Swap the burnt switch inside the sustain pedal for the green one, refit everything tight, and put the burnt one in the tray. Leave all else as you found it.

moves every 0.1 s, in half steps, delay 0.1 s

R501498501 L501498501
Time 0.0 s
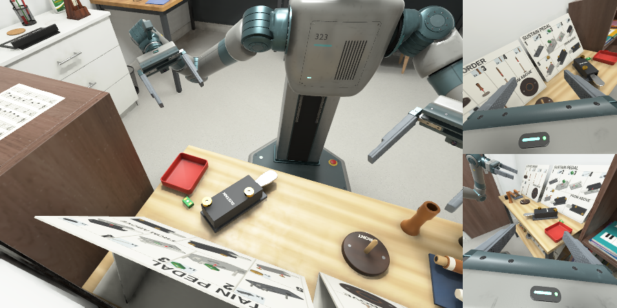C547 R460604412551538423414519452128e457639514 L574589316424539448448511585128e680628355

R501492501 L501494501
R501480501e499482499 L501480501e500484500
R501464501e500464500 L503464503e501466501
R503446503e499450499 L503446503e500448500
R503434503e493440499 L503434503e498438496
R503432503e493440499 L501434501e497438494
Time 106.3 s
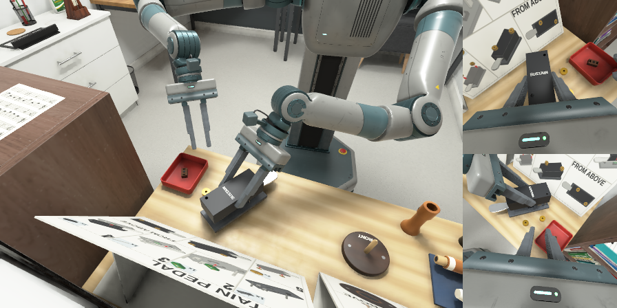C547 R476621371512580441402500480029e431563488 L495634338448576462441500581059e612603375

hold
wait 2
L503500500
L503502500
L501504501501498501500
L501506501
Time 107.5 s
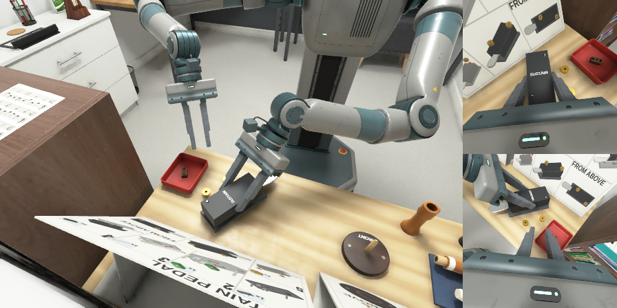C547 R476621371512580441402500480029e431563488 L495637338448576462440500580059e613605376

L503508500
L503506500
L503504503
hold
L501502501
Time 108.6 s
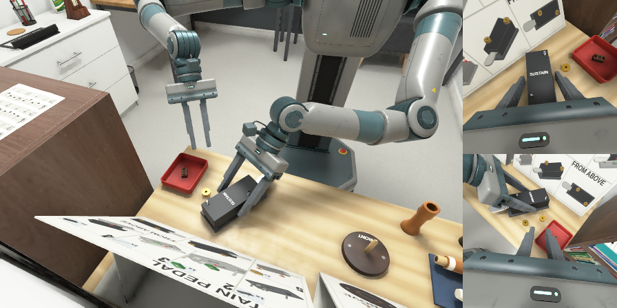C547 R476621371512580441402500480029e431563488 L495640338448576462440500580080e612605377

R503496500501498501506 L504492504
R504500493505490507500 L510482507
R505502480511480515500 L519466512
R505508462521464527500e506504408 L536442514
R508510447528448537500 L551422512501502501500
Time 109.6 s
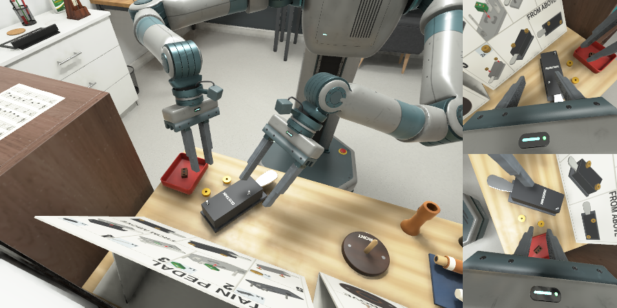C547 R477625354506597476437485423035e440563449 L514620331446577466446500584080e629598366

R506550467539426522500 L587452409500516500500
R504558484532440516500 L585454410500516500500
R503552497523456510500 L585454410500516500500
R501536501514474505500 L585454410500516500500
R500516503506488503500 L585454410500516500500
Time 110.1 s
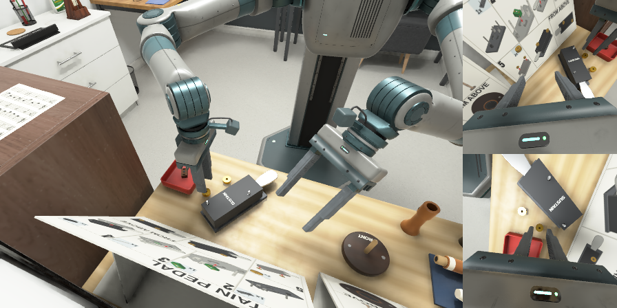C547 R478635350501600499473499404035e449565432 L530612314443577472456500590080e642592361

L584456414500516500500e543464485
R501498501 L577458419499514501500
L561466437499512501500
L545476454499508501500
L527484473
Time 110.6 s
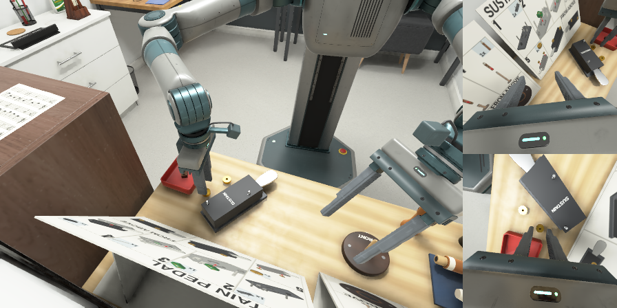C547 R478637350500600500476500403035e450565431 L547604297439577479466500594080e652583357

hold
hold
L504498501500500500500
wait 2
R501510501
R501522501
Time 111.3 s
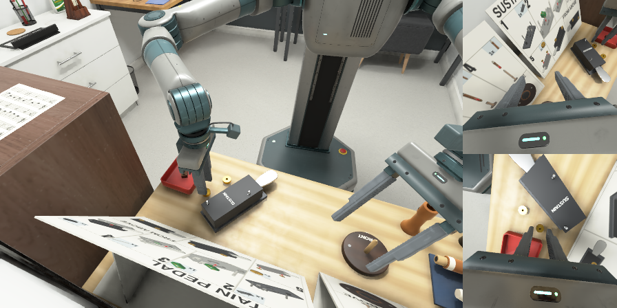C547 R478637350500600500476500403035e450566431 L548603295439576479467500594080e653582357

R501532501
R501534501500498500500
R501530501
R501524501
hold
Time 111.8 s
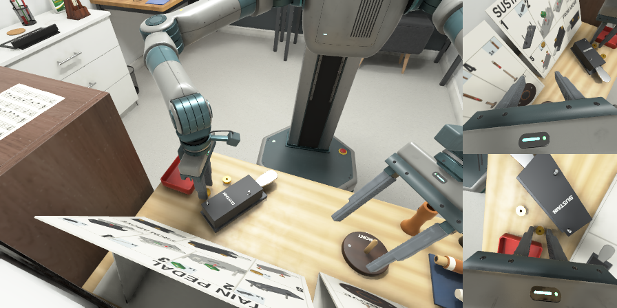C547 R478643350500600500477500403035e451568431 L548603295439577479467500594080e653582357

R503506503
hold
hold
hold
R501498501500500500465
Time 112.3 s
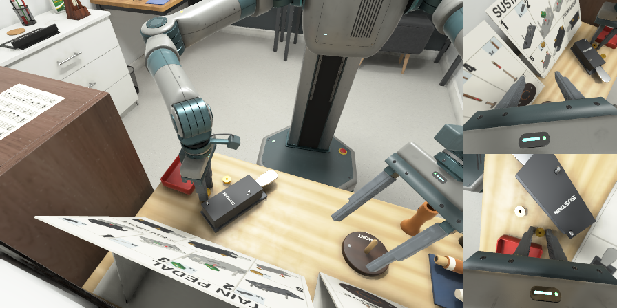C547 R478645350500600500477500403035e451569431 L548603295439577479467500594080e653582357

hold
hold
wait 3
R501478501500496500500
R503454500500488500500
R503420500499478501500
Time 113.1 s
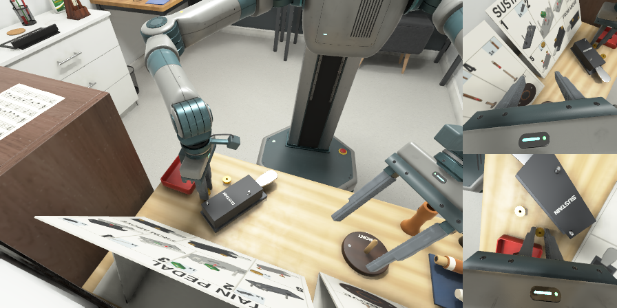C547 R478644350500600500478500402024e450568431 L548603295439577479467500594080e653582357

R504396496499466501500
R509394467500442500500
R512412437500420500500
R516450417501414501500 L501498501
R517484420500420503500
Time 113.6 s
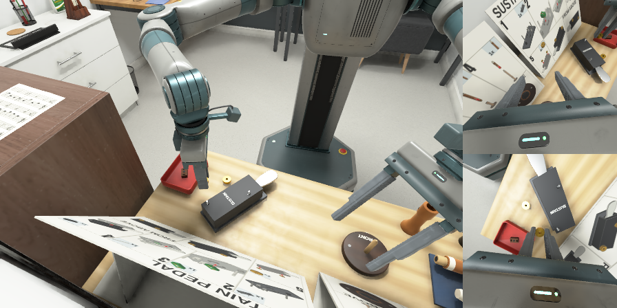C547 R479625344501600500516500401024e455560423 L548603295439577479467500594080e653582357

R512512443499444501500
R506526470499466501500
R504522490
R501512499
hold
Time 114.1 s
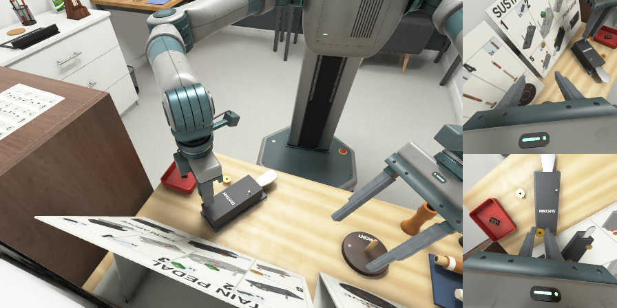C547 R481628334500600500547500412024e460561417 L548603295439577479467500594080e653582357

hold
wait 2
R503500503
R503502503
R503504503
R501506501
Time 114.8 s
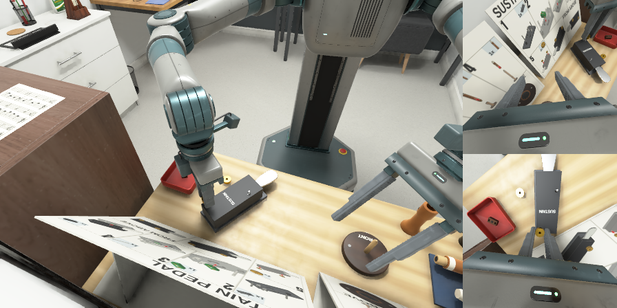C547 R481629334500600500547500412024e460561417 L548603295439577479467500594080e653582357

R501506501
R501506501
R501506501
R501506501
hold
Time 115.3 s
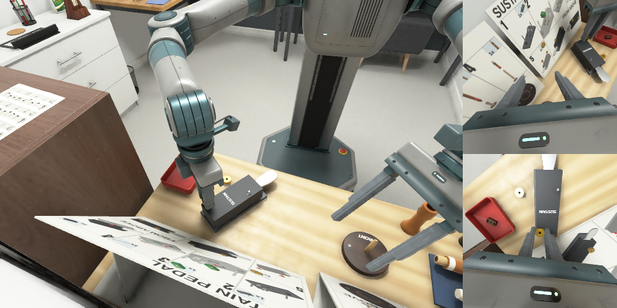C547 R481631334500600500547500412024e460562417 L548603295439577479467500594080e653582357

hold
hold
hold
R503502503
R503504503499506499500
R501504501499542499500
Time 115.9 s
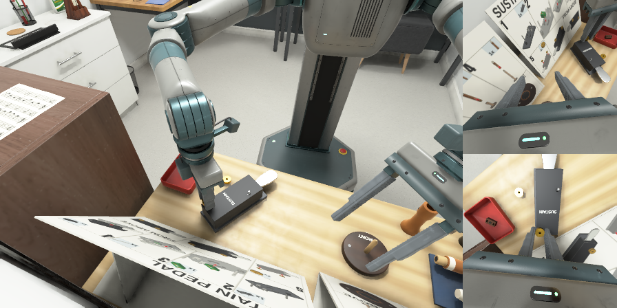C547 R481632334500600500547500412024e460563417 L548603295439577479467500594080e653582357

R503504500500586500500
R503504500500616500500
R501504501500630500500
R501504501500634500500
R501504501500636500500e505504494
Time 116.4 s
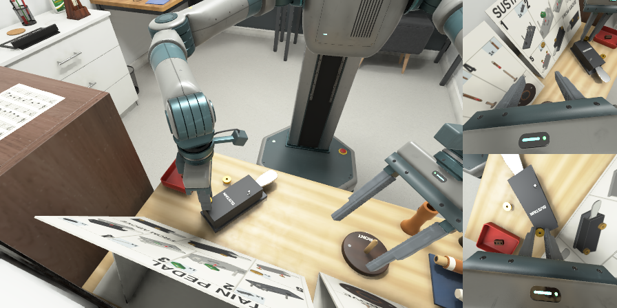C547 R481632334500600500482500402024e461564417 L548603295439576479467500594080e653582357

R501504501500636500500
R501504501500636500500
R503504503500636500500
R503504503500636500500
R503504503500636500500
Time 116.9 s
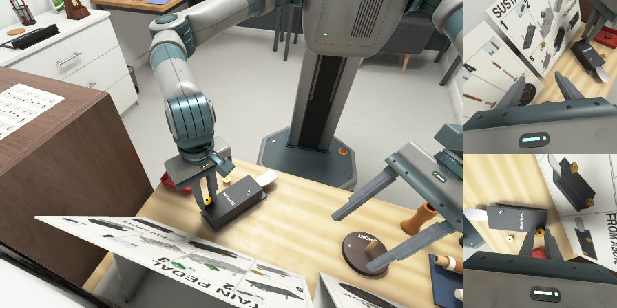C547 R481632334500600500408500461024e461564417 L548603295439576479467500594080e653582357

R503504503500636500500
R503504503501636501500
R503504503501636501500
R503504503500636500500
R503504503500636500500
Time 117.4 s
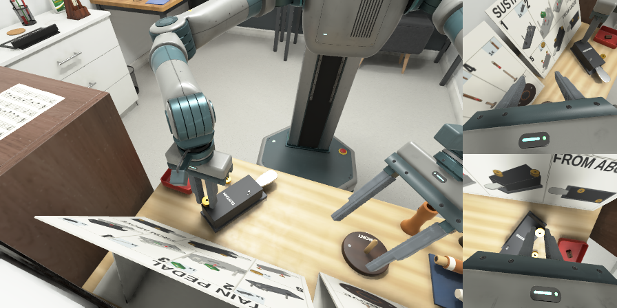C547 R481632334500600500417500555024e461566417 L548603295439577479467500594080e653582357

R503504503500636500500
R504504501500636500500
R504504501500636500500
R504504501500636500500
R504504501501636499500
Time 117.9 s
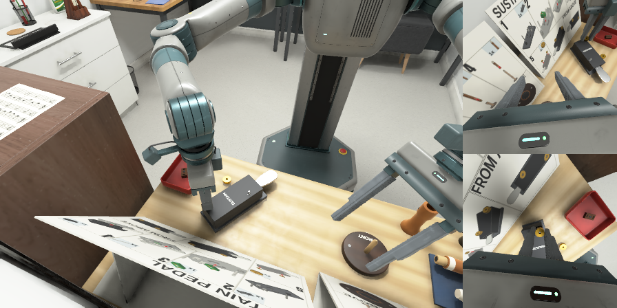C547 R481632334500600500500500600024e461568417 L548603295439577479467500594080e653582357

R504504501501628499500
R504504501500592500500
R504504501500550500500
hold
hold
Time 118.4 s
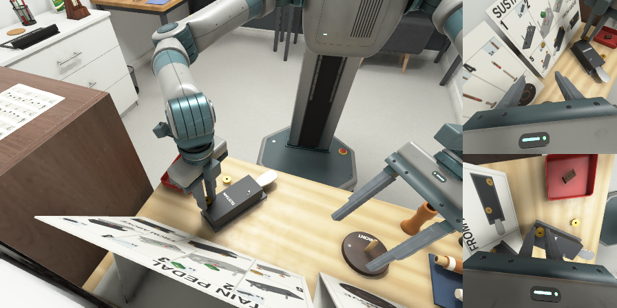C547 R481632334500600500564500577024e461569417 L548603295439577479467500594080e653582357

hold
hold
R504504501501500499510
hold
R501502501500500500500
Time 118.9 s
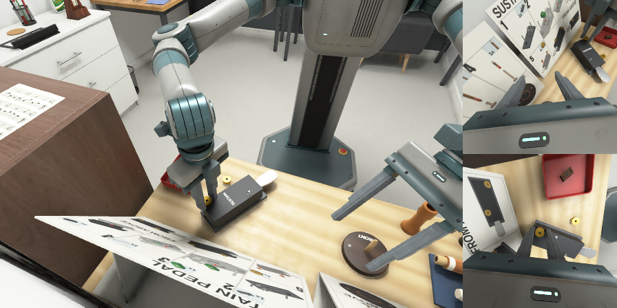C547 R481632334500600500565500576034e462569417 L548603295439577479467500594080e653582357

R500496503
R500494503499476501500
R503496503500432500500
R501498501500392500500
R501498501500368500500
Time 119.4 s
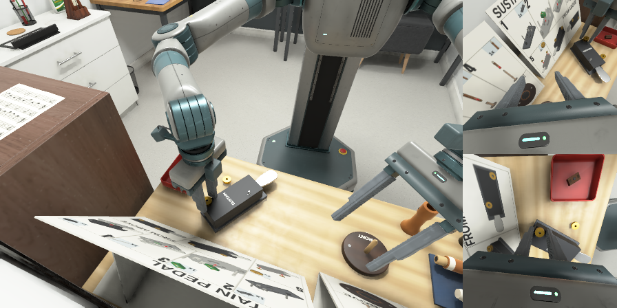C547 R481632334500600500538500592034e462569417 L548603295439577479467500594080e653582357

R501496501500360500500
R501496501500358500500
R503496503500358500500
R501498501500358500500
R501498501500358500500
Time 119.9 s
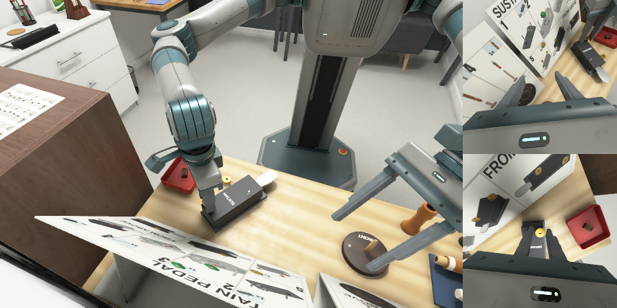C547 R481632334500600501441499580034e461567417 L548603295439577479467500594080e653582357

R501498501500358500500
R501496501499358499500
R501496501499358499500
R501496501500358500500
R503498503500358500500
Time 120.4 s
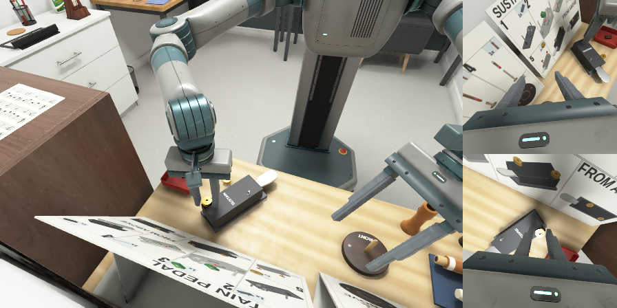C547 R481632334500600500401500489034e461565417 L548603295439577479467500594080e653582357

R503498503500358500500
R501498501500358500500
R501496501500358500500
R501496501500358500500
R501496501500358500500
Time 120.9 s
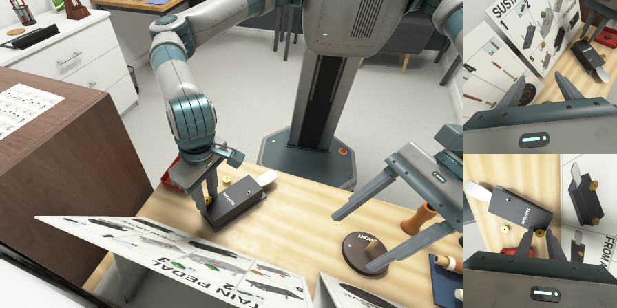C547 R481632334500600500459500409034e461564417 L548603295439577479467500594080e653582357

R501496501500358500500
R501496501500358500500
R501498501500358500500
R501498501500358500500
R503498503500358500500
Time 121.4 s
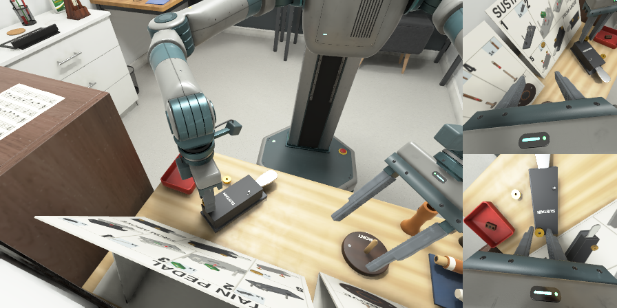C547 R481632334500600500558500418034e460563417 L548603295439577479467500594080e653582357

R503496503500370500500
R503496503500394500500
R501498501500424500500
R500498503500452500500
R501498501500474500500
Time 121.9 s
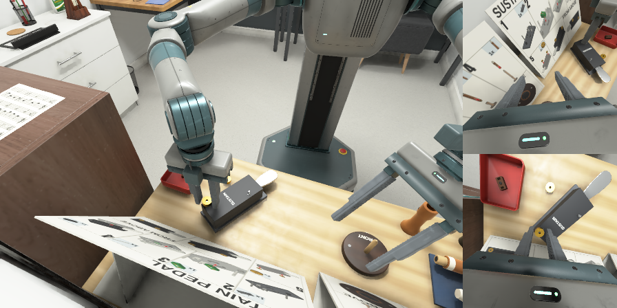C547 R481632334501600500597499474034e460562417 L548603295439577479467500594080e653582357

hold
hold
hold
R501496501500500500466
hold
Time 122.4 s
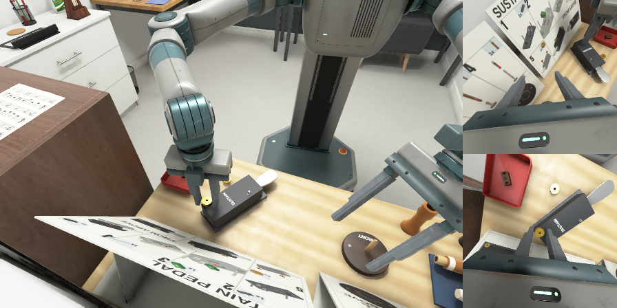C547 R481632334501600500598499482024e460562417 L548603295439577479467500594080e653582357

hold
hold
R503498503500524500500
R503498503500568500500e504496496
R503498503500606500500
R503498503500628500500
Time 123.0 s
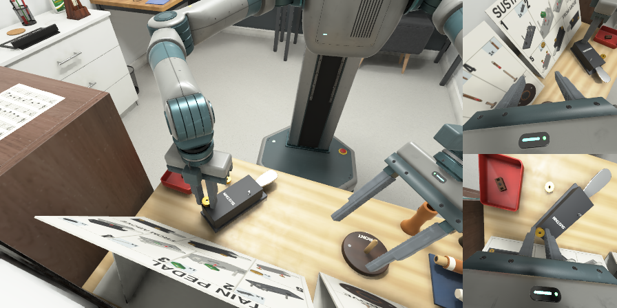C547 R481632334501600500588499453024e460561417 L548603295439577479467500594080e653582357

R503498503500634500500
R503498503500636500500
R503498503501638501500
R503498503501638501500
R503498503501638501500
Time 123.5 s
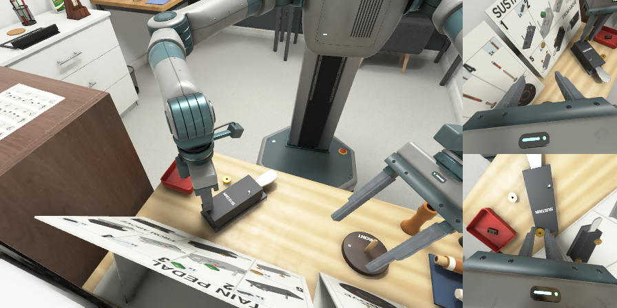C547 R481632334500600499519499402024e460562418 L548603295439577479467500594080e653582357

R503498503500638500500
R504498501500638500500
R504498501500638500500
R504498501500638500500
R503498500500638500500
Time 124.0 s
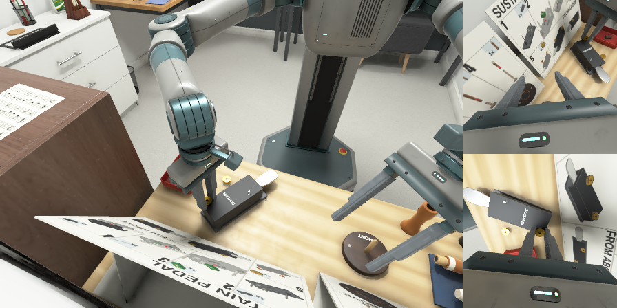C547 R481632334499600500427499432024e460563417 L548603295439577479467500594080e653582357

R503498500500636500500
R503498500500636500500
R503498500500638500500
R501498501500638500500
R501498501500638500500
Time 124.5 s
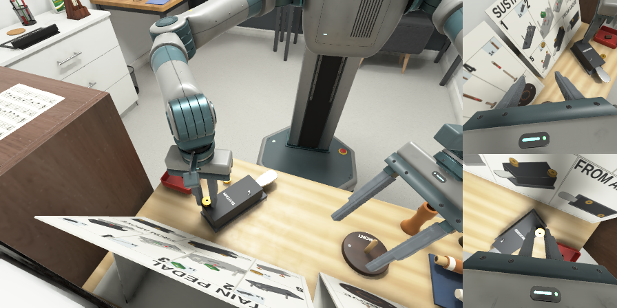C547 R481632334500600501403500525024e461565417 L548603295439577479467500594080e653582357

R501498501500638500500
R501498501500638500500
R501498501500638500500
R501498501500638500500
R501498501500638500500
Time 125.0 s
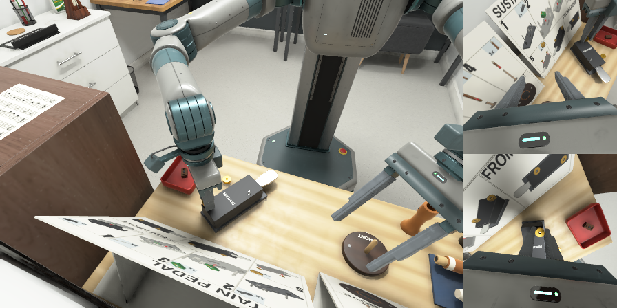C547 R481632334500600500479500598024e461567417 L548603295439577479467500594080e653582357

R501498501500638500500
R501498501500638500500
R501498501500614500500
R501498501500570500500
hold
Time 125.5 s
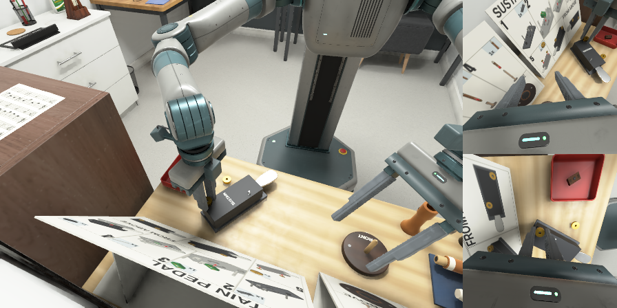C547 R481632334501600500562500579024e461569417 L548603295439577479467500594080e653582357

hold
hold
hold
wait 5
R500498503501500501510
hold
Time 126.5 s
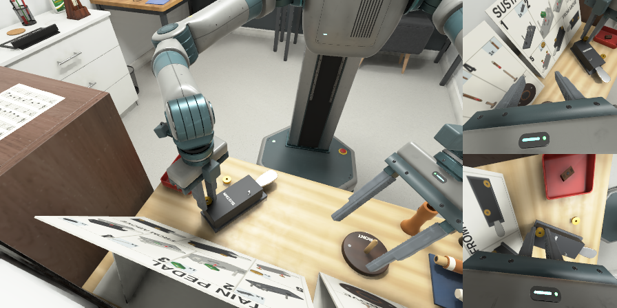C547 R481632334501600500565500576034e461569417 L548603295439577479467500594080e653582357

hold
hold
R503498503500476500500
R503498503499432499500
R501498501499392499500
R501496501500368500500
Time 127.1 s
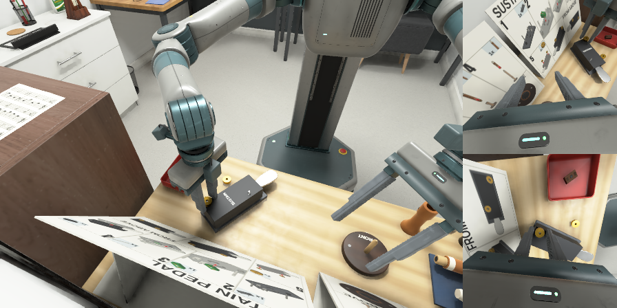C547 R481633334500600500546499589034e461569417 L548603295439577479467500594080e653582357

R503496500500360500500
R504498501500358500500
R501498501499358499500
R500498503499358499500
R500498503500358500500
